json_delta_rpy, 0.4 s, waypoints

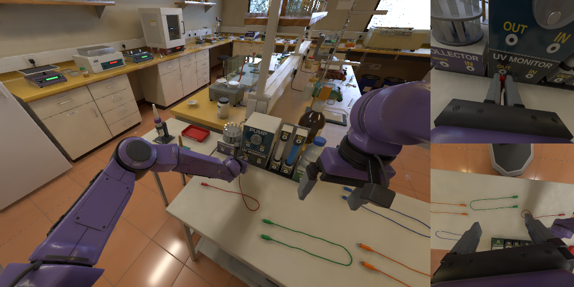R 385 -177 1103, 0 0 -100, 0 100 0, 94. L 709 14 852, 83 -25 -49, -29 -96 0, 13. Base. Camera 134 20 1422, 75 18 -64, 24 -97 0

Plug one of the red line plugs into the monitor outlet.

{"right": {"position": {"x": -0.4, "y": 0.0, "z": 0.1}}, "left": {"position": {"x": 14.9, "y": -4.0, "z": 0.9}, "rotation": {"roll": -0.1, "pitch": 0.0, "yaw": 0.0}, "grip": 0.00}}
